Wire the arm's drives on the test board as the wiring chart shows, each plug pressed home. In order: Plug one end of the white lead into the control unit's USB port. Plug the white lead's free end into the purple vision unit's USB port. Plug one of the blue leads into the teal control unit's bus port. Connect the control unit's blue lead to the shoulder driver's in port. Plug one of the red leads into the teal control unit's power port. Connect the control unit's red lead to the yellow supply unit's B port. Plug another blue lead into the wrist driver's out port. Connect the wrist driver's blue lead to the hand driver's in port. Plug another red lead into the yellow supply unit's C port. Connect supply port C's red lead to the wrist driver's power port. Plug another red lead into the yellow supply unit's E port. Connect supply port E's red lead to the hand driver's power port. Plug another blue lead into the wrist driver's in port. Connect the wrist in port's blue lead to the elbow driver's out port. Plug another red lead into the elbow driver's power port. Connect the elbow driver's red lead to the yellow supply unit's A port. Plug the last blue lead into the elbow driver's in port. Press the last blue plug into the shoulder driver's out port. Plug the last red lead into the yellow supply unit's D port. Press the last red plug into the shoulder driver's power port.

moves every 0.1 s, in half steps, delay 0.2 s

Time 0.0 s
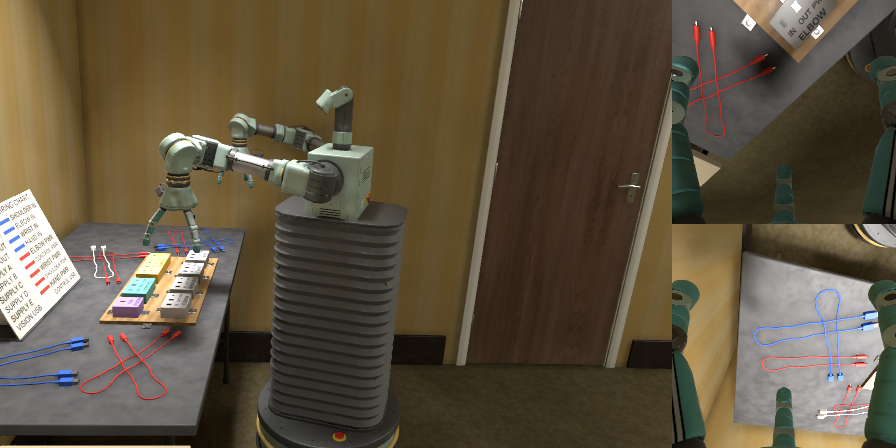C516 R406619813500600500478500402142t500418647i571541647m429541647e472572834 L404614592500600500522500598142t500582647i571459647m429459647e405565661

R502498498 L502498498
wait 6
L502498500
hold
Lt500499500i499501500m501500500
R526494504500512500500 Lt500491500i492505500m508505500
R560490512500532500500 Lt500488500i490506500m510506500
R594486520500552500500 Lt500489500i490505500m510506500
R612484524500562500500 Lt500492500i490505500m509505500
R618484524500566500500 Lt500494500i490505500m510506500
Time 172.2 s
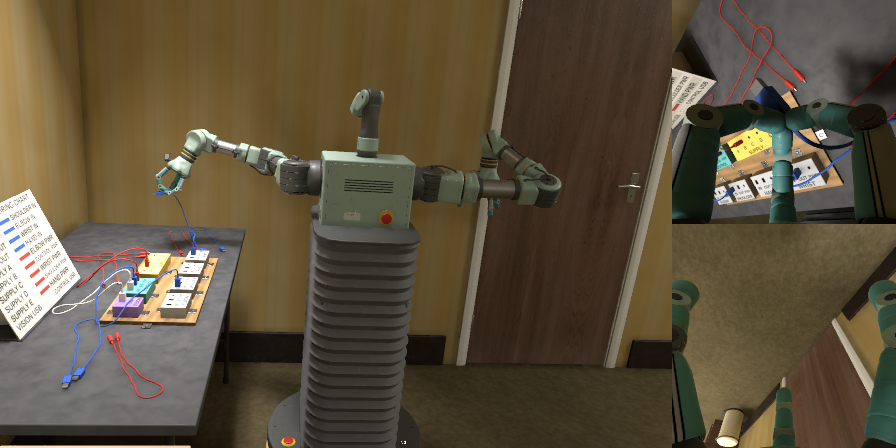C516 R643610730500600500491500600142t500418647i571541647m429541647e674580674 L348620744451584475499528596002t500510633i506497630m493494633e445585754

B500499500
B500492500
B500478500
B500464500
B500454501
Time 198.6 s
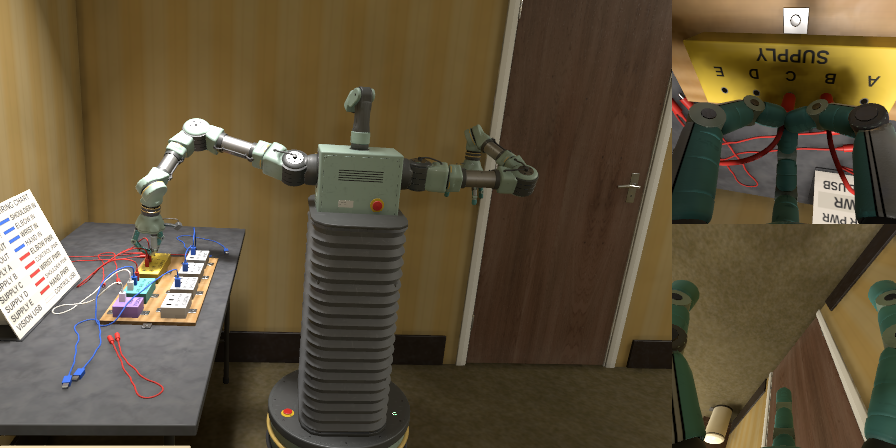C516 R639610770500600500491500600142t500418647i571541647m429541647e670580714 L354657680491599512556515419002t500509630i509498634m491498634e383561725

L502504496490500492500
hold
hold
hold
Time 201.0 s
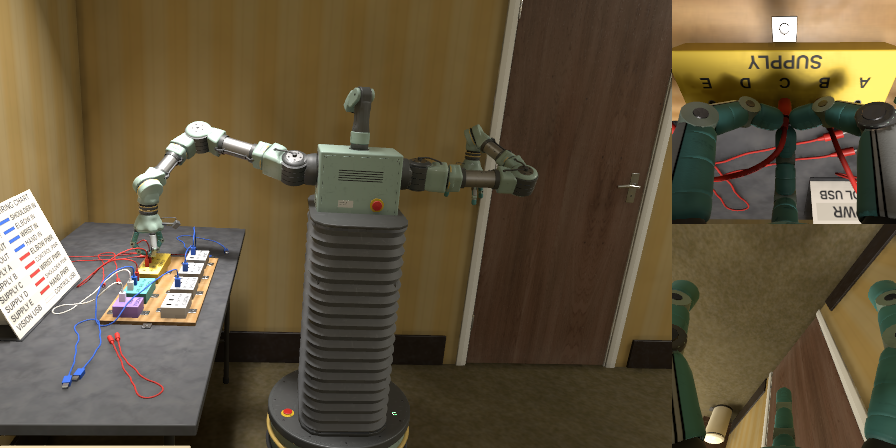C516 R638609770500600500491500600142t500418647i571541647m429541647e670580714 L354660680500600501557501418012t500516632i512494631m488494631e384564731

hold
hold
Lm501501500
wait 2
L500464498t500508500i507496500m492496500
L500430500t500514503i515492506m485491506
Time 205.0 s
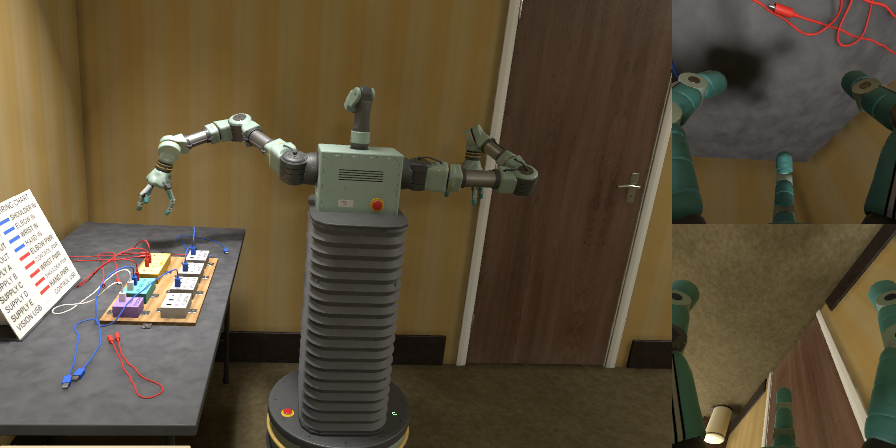C516 R639610770500600500491500600142t500418647i571541647m429541647e670579714 L335634745469595498460485409105t500561647i552470646m448470647e414558774

hold
hold
B503502500
B511508500
B523516500
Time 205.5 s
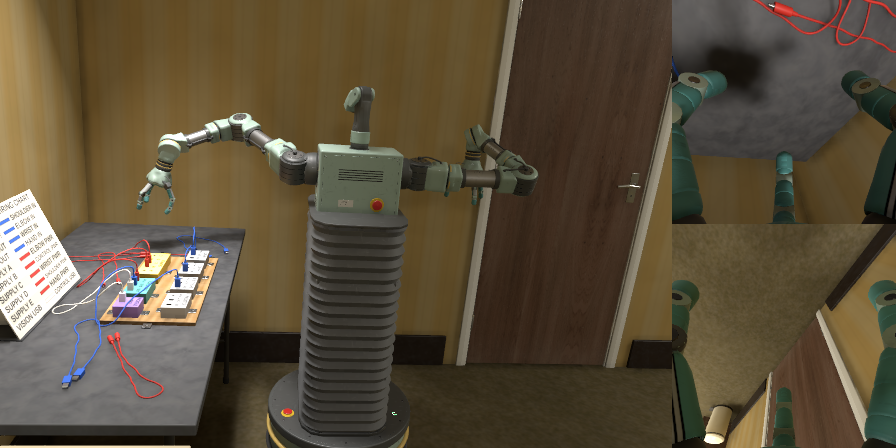C516 R638610770500600500491500600142t500418647i571541647m429541647e670579714 L335634746470595498460485409105t500561647i552470646m448470647e414557774

B534524500
B543530501
B548534501
B549535500
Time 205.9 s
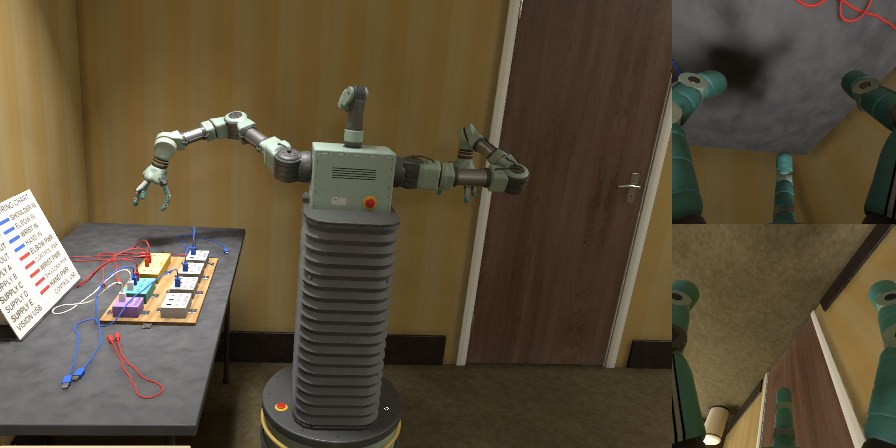C516 R630610779500600500491500600142t500418647i571541647m429541647e663579723 L327633755469595498460485409105t500561647i552470646m448470647e407558783

B546533500
B541528501
B532522501
B522515500
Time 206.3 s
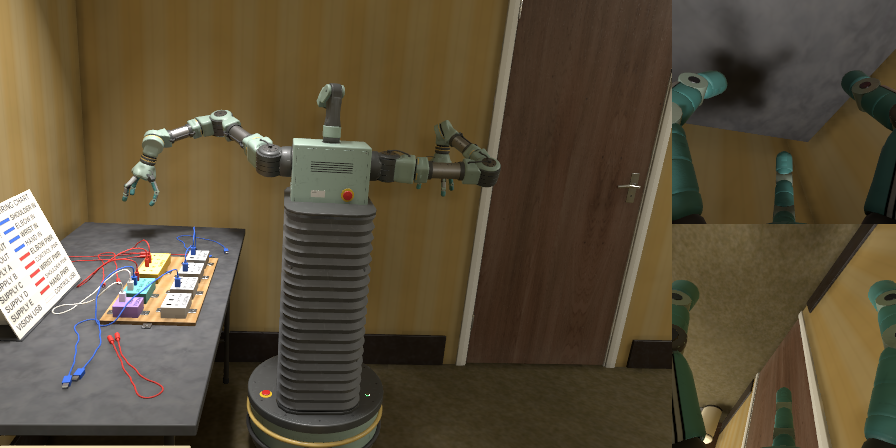C516 R613609800500600499491501600142t500418647i571541647m429541647e647579742 L309634775470595497460485409105t500561647i552470646m448470647e390558802

B510507500
hold
hold
hold
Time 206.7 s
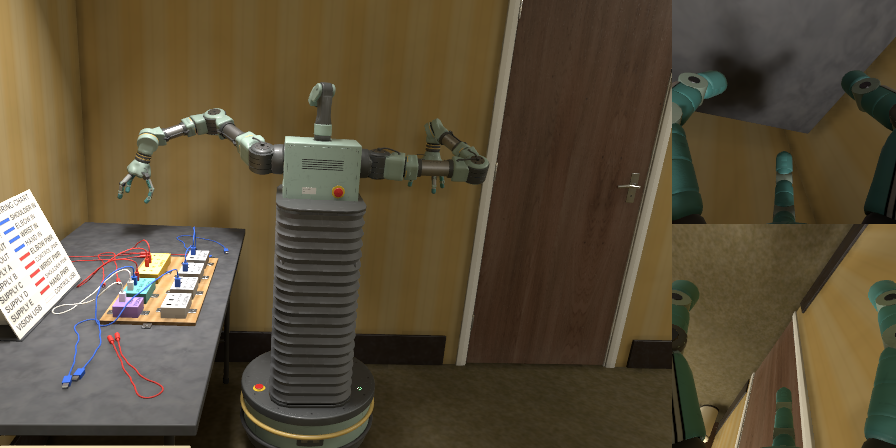C516 R606609807500600499491501600142t500418647i571541647m429541647e639580750 L303634782470595497461485409105t500561647i552470646m448470647e382557811

hold
hold
hold
hold
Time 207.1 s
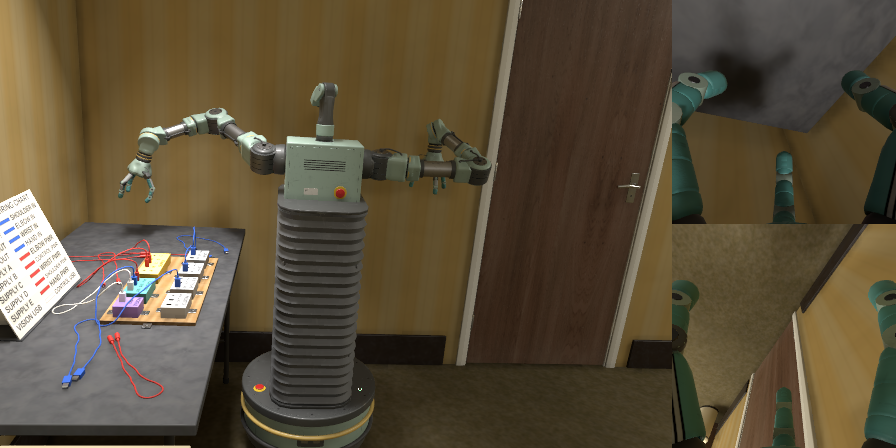C516 R608610806500600500491500600142t500418647i571541647m429541647e639579751 L304634781469595498461485409105t500561647i552470646m448470647e383557811

hold
hold
hold
hold
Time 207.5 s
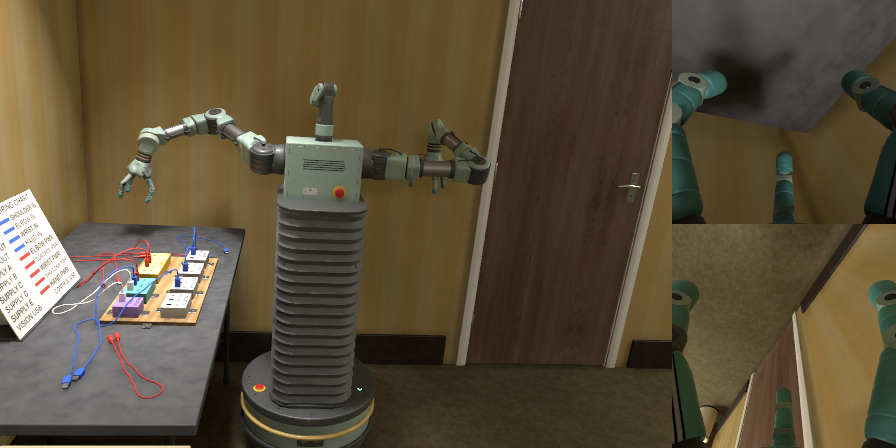C516 R607610806500600500491500600142t500418647i571541647m429541647e639579751 L304634781470595497461485409105t500561647i552470646m448470647e382557811

L526498478510478494500
L556498458520454488500
L580496438528434484500
L588496434530428482500
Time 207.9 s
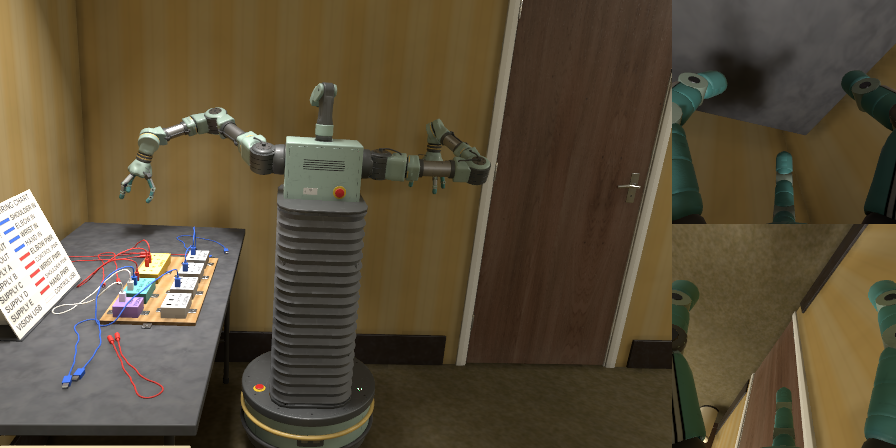C516 R607610807500600500491500600142t500418647i571541647m429541647e639579751 L306634780472596498467489406105t500561647i552470646m448470647e383557811

L590498432528424478500
L590500434526424476500
L588500432522422474500
L588498432520422472500
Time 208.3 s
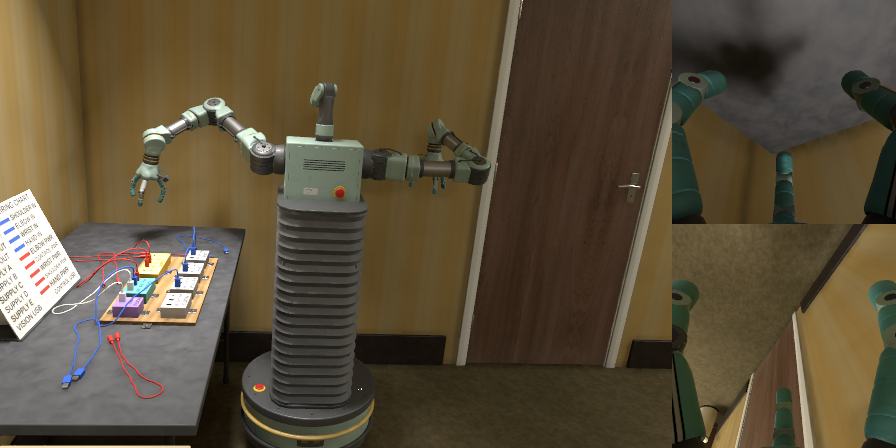C516 R607610806500600500491500600142t500418647i571541647m429541647e639579751 L323634768482598506513508401105t500561647i552470646m448470647e382547806

L590498432518424470500
L590500432516424470500
L590502432514424468500
L588508434512424468500
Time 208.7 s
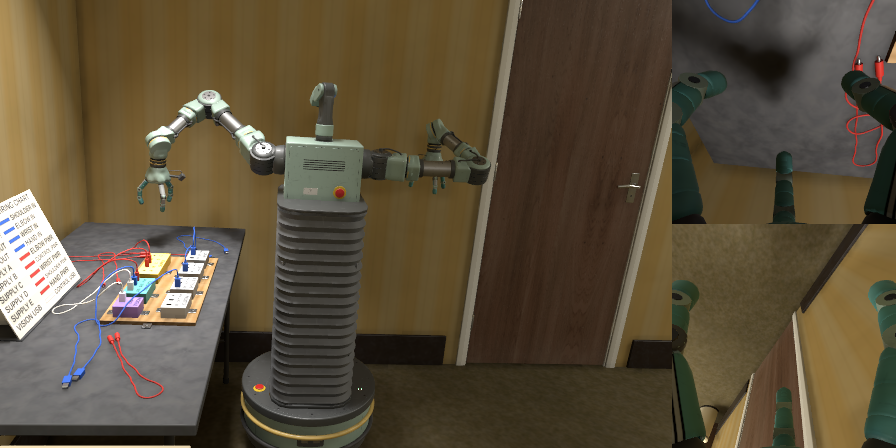C516 R607610807500600500491500600142t500418647i571541647m429541647e639579751 L339634756495599513560513421105t500561647i552470646m448470647e378540797

L584524438508424466500
L574544444506424464500
L556566456504430464500
L536578470502440468500
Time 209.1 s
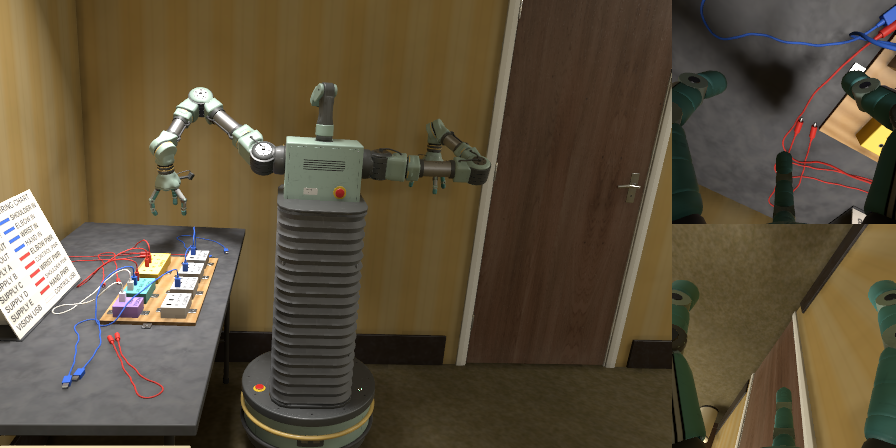C516 R607610807500600500491500600142t500418647i571541647m429541647e639579751 L356637744507598520592502460105t500561647i552470646m448470647e372538787

L518576484500462480500
L508564492
L504538496500496498500
L502516498
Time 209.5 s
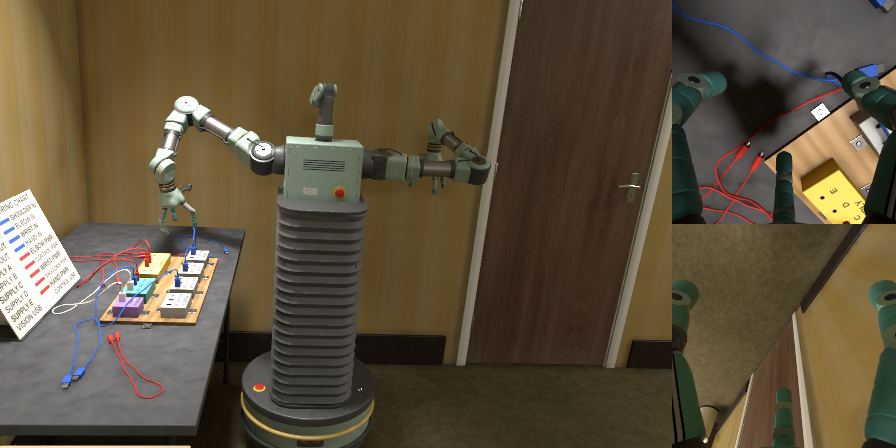C516 R607609806500600500491500600142t500418647i571541647m429541647e639579751 L362650739516595526599485493105t500561647i552470646m448470647e362546776

hold
hold
hold
L498520498
L498540498
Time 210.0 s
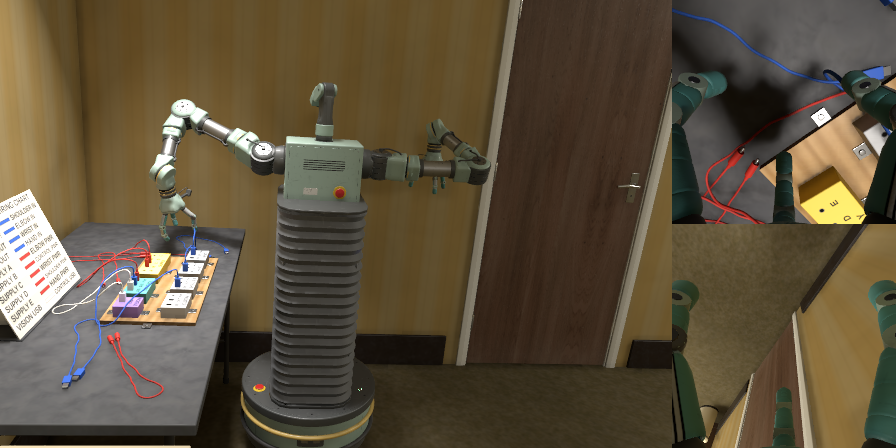C516 R607610807500600500491500600142t500418647i571541647m429541647e639579752 L363654739517595526599485493105t500561647i552470646m448470647e359549774

L500550498
L500546498
L500538498
L500532498
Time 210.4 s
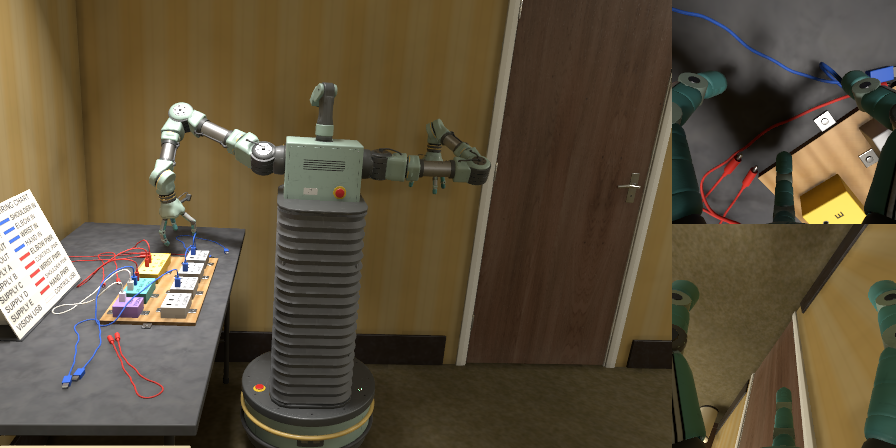C516 R607610807500600500491500600142t500418647i571541647m429541647e639579751 L362660739517595526599485493105t500561647i552470646m448470647e357553772

L500524498
L500520500
L500516500t500499500
L500514500
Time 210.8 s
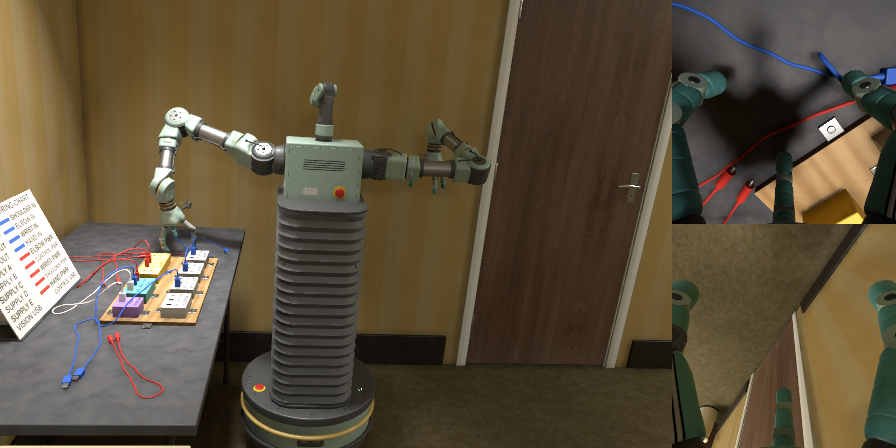C516 R607610807500600500491500600142t500418647i571541647m429541647e639579751 L362666739517595526599485493105t500561647i552470646m448470647e355557769

L500508502
L498502506
L496498510t500501500
L494496514e504490504
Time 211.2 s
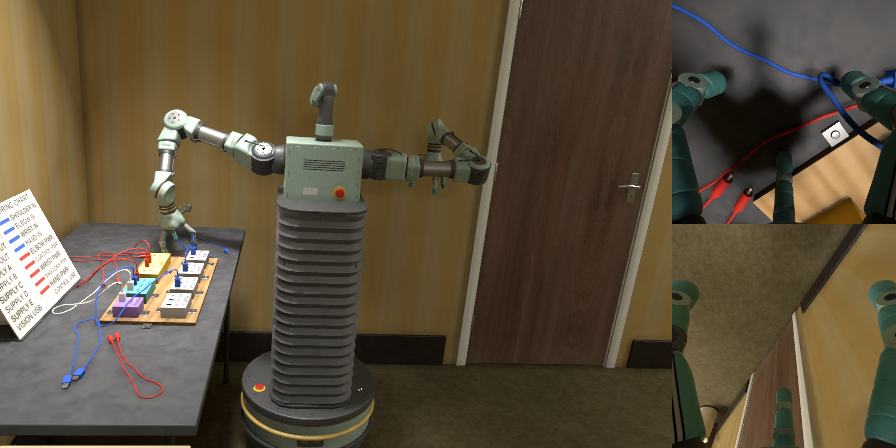C516 R607610807500600500491500600142t500418647i571541647m429541647e639579751 L362669740517595526599485493104t500560646i552470646m448470647e354559768

L494498520
L492498524
L490498532
L488498538
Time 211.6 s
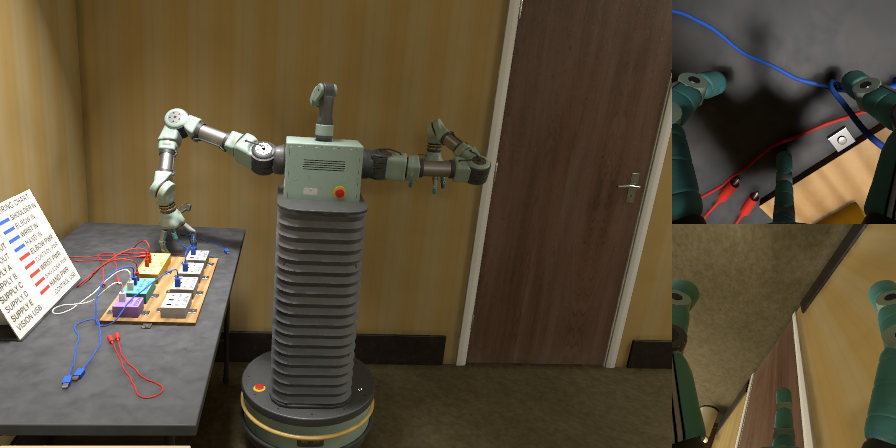C516 R607610807500600500491500600142t500418647i571541647m429541647e639579752 L361669742517595526599485493105t500561646i552470646m448470647e355557769

L486498544
L484498546
L484498546
L484498548
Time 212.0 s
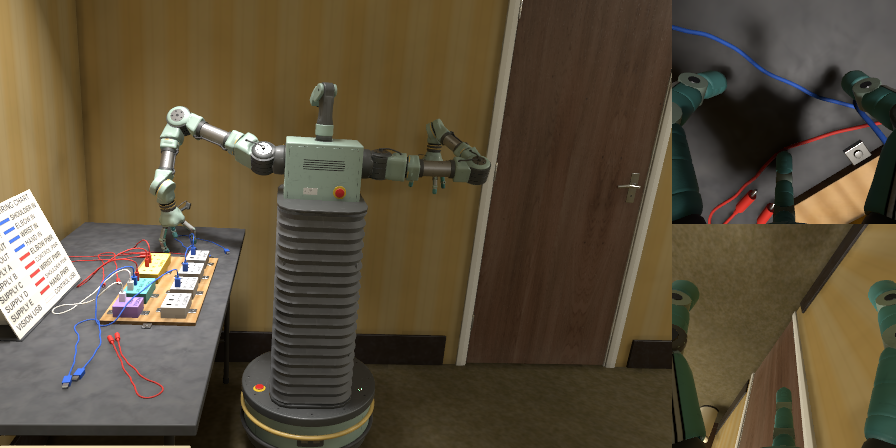C516 R607610807500600500491500600142t500418647i571541647m429541647e639579751 L359669749517595526599485493105t500561646i552470646m448470647e357555773

L478498544
L472498540m500499500
L466498536
L460498532
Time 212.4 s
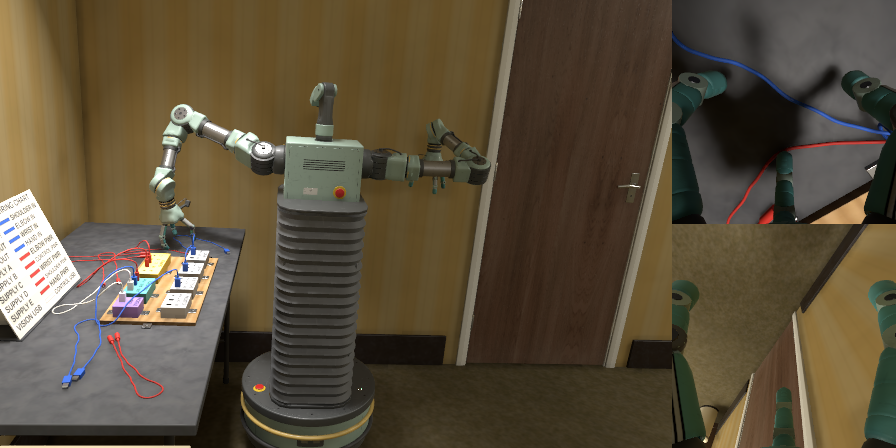C516 R607610807500600500491500600142t500418647i571541647m429541647e639579751 L356669758517595526599485493105t500561646i552470646m448471647e359554777

L458498530
L458498530
L460498530m500499500
L460498530
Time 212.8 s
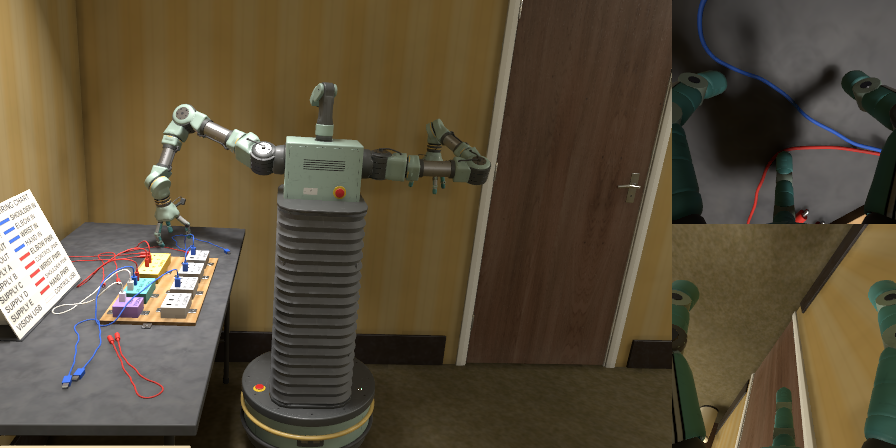C516 R607610807500600500491500600142t500418647i571541647m429541647e639579751 L349669765517595525599484493105t500561646i552470646m448470647e360554780

L458498530
L458498530
L460498530m499499500
L460498530
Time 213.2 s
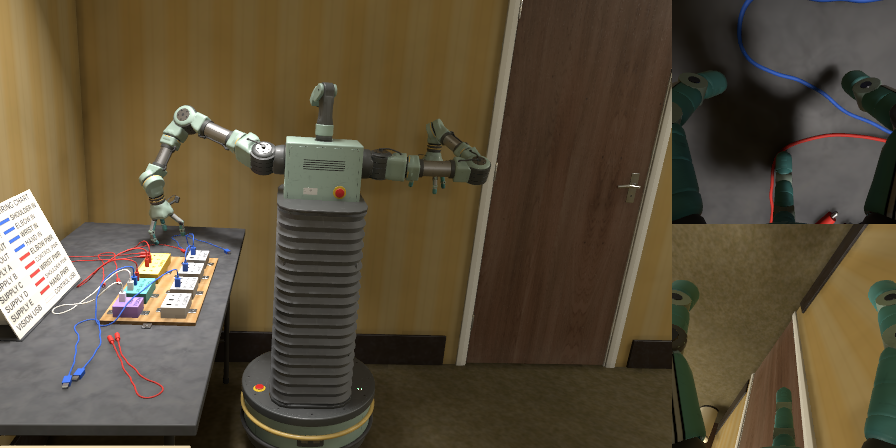C516 R607610807500600500491500600142t500418647i571541647m429541647e639579751 L342669771517595526599484493105t500561646i552470646m448470647e361555782

L460498530
L458498530
L458498530
L462496528m501500500
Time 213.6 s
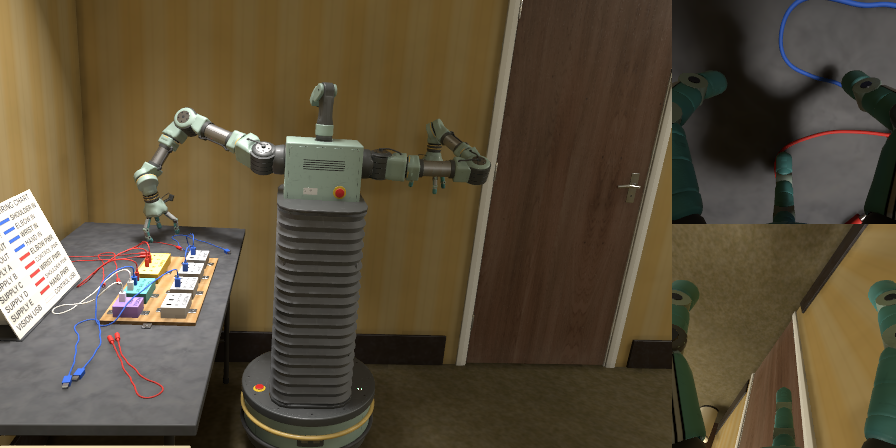C516 R607610807500600500491500600142t500418647i571541647m429541647e639579751 L334669777517595526599484493105t500561646i552470646m447469647e361557783

L474488518
L488476506
L498448500
L502428498e518446502
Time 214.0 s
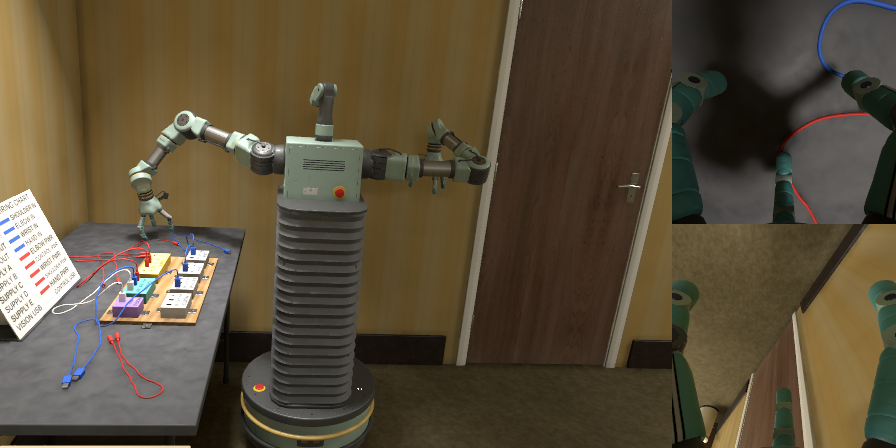C516 R607609807500600500491500600142t500418647i571541647m429541647e639579751 L327669782517595525599484493105t500561646i552470646m447469647e361560784

L502440500
hold
L500492498
hold
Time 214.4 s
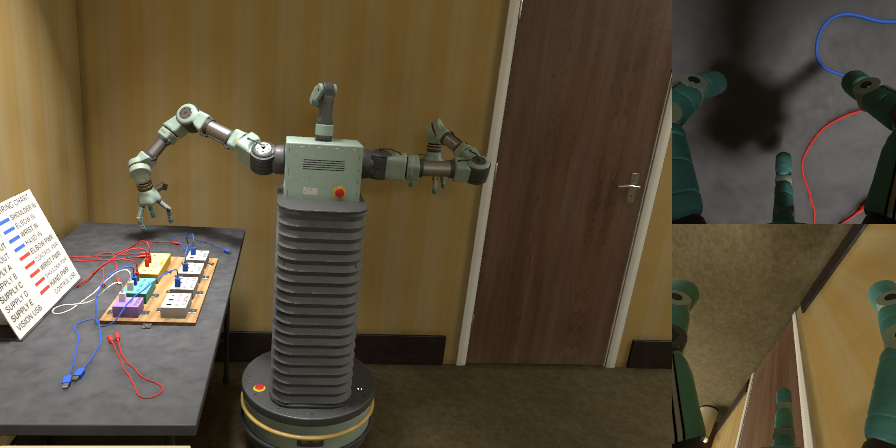C516 R607609807500600500491500600142t500418647i571541647m429541647e639579751 L327659782516595526599485493105t500561646i552470646m448469647e363552784

hold
L502462498
L504426498500496500500
L516398504492478492500
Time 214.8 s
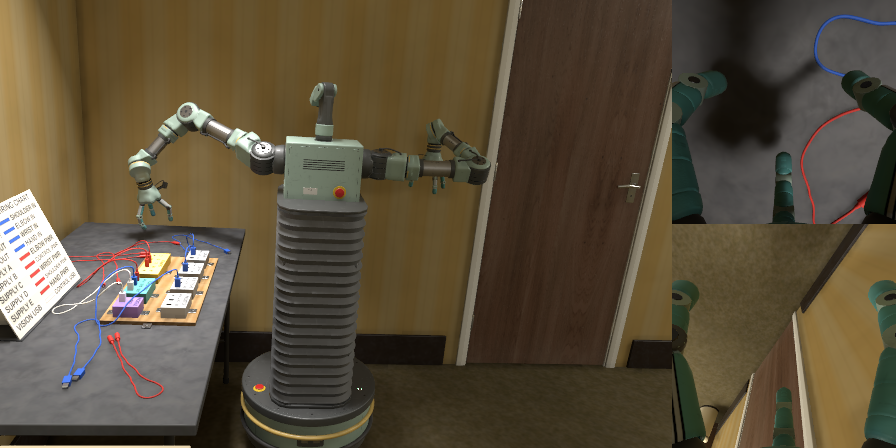C516 R607609807500600500491500600142t500418647i571541647m429541647e639579751 L327658782517595526599485493105t500561646i552470646m448469647e363552784

L534396506484456484500
L560410512476438476500
L584434518472428474500
L600464522468424474500e576466564
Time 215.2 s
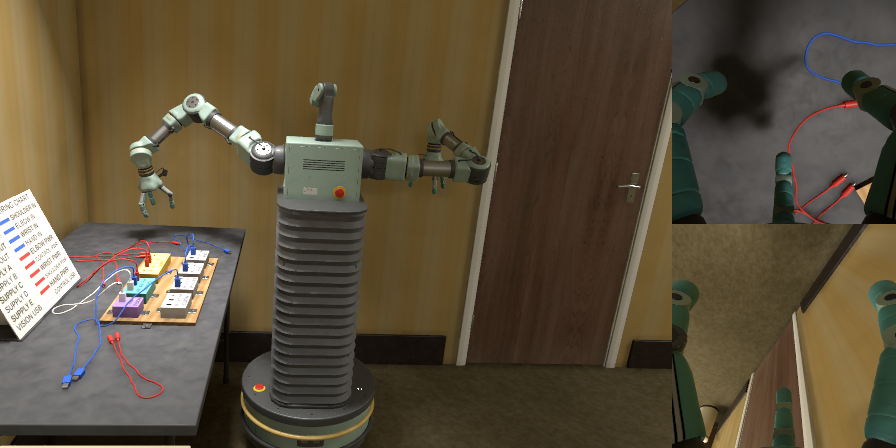C516 R607609806500600500491500600142t500418647i571541647m429541647e639579751 L329643783517596524598481507105t500561646i552470646m448469647e370542788

L608488522466422476500
L606514522466422478500
L598538520466424480500
L574564514466428482500
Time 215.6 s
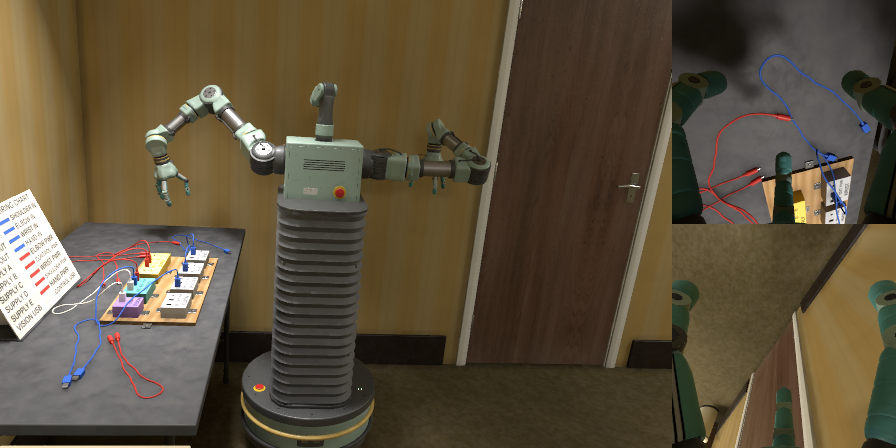C516 R607610807500600500491500600142t500418647i571541647m429541647e639579751 L346635786523596515579473554105t500561646i552470646m448469647e384535799

L548578510468436486500
L524580504480458490500
L510568500492480496500
L502542498
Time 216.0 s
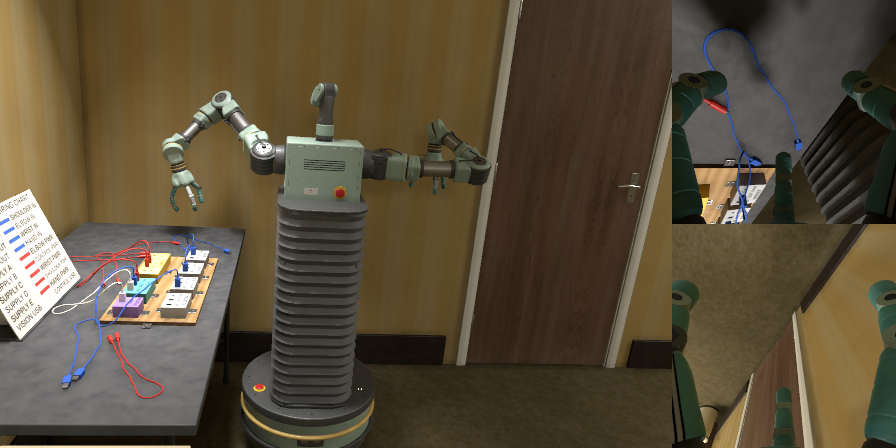C516 R608610807500600500491500600142t500418647i571541647m429541647e639579751 L362645789529596506543482588105t500561646i552470646m448469647e391542810

L500516496500500500500
hold
hold
R500498498
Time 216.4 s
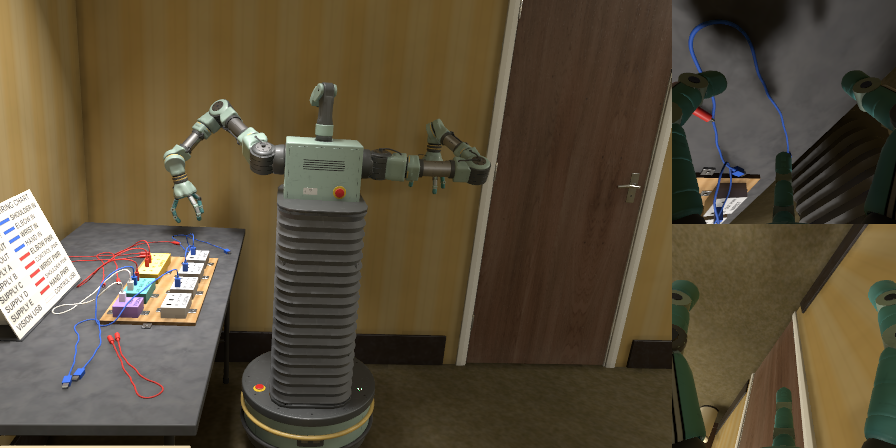C516 R607609807500600500491500600142t500418647i571541647m429541647e639579751 L363654789530595504535485593105t500561646i552470646m448469647e388549812

L498498500
hold
L498510500
L498532498e486520498
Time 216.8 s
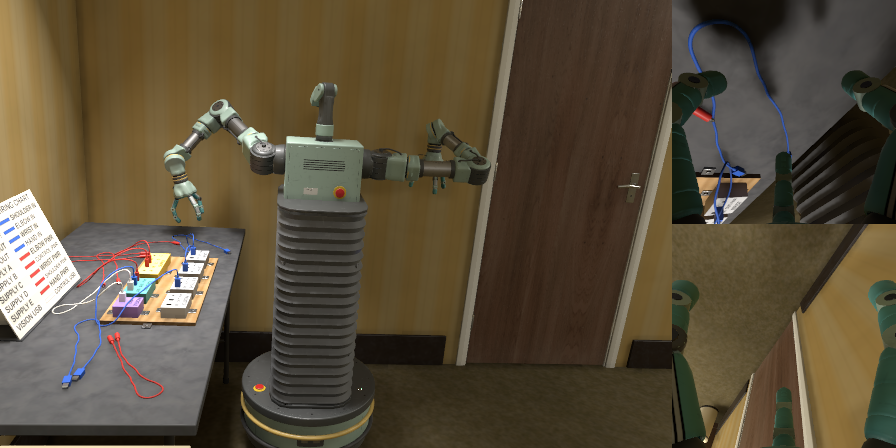C516 R607610807500600500491500600142t500418647i571541647m429541647e639579751 L363654789530595504535485592105t500561646i552470646m448469647e389549812

L498546498
L498548498
L498542498502498500500
L500536498
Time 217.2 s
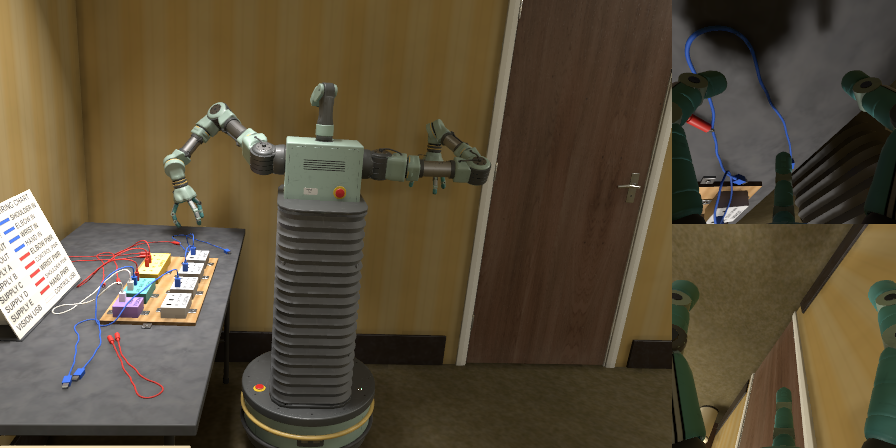C516 R607610807500600500491500600142t500418647i571541647m429541647e639580751 L363660789530595504535485592105t500561646i552470646m448469647e386552812

L500528498
L500522498
L500518498
L500514498
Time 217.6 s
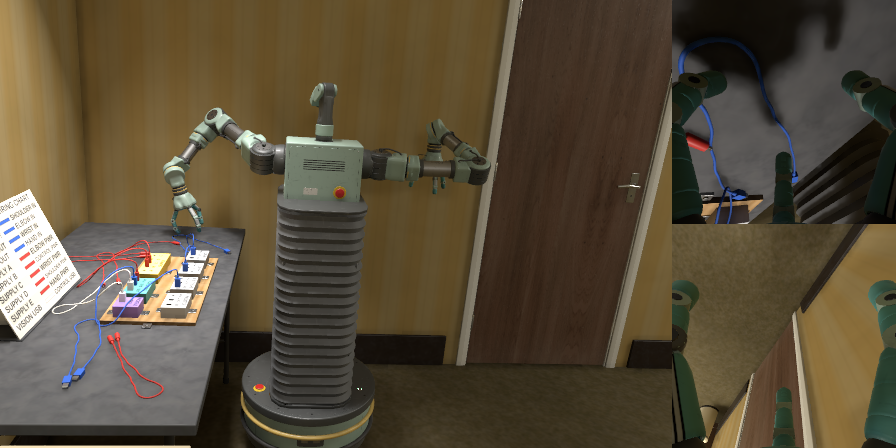C516 R607610807500600500491500600142t500418647i571541647m429541647e639580751 L363667790531595505534484593105t500561646i552470646m448469647e384558812

L498510500
L498504504
L498500510
L498498514
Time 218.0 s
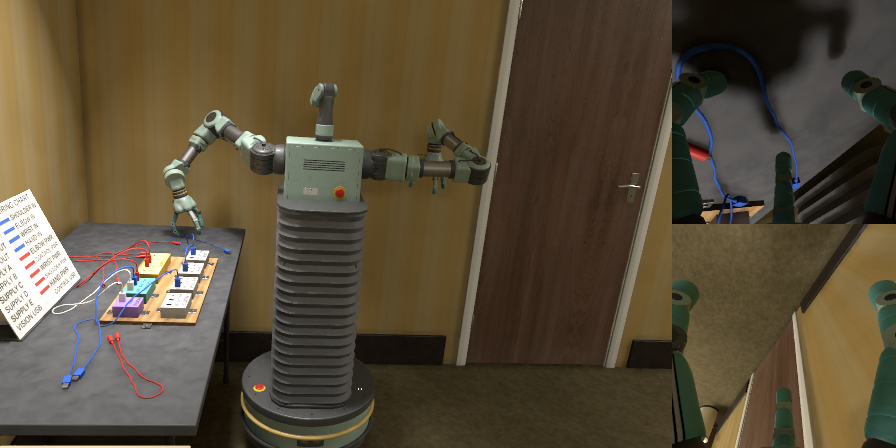C516 R607610807500600500491500600142t500418647i571541647m429541647e639580751 L362669790530595505534484593105t500561646i552470646m448469647e383560812

L498498518
L496498522
L496498530
L494498538
